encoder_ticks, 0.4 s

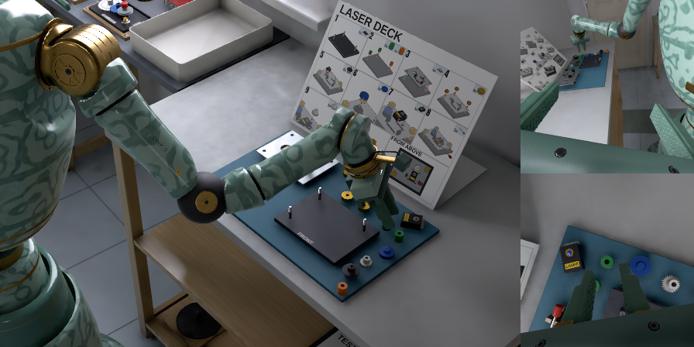R joints -3 39 54 84 48 -105 -107, 234 -767 68, 1 -46 -89, -100 -3 0, 29. L joints 48 36 -42 104 -82 89 -116, 392 42 256, -40 -89 -22, -80 45 -39, 110. Torso joints 296. Base. Camera -965 -903 1195, 72 24 -65, 32 -95 0
2018,2490,2662,3008,2598,855,832,29,2600,2457,1570,3237,1117,3059,729,110,296,0,0,2048

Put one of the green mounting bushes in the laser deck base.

2017,2498,2648,2969,2582,907,813,29,2600,2456,1570,3237,1117,3059,728,110,296,0,0,2048
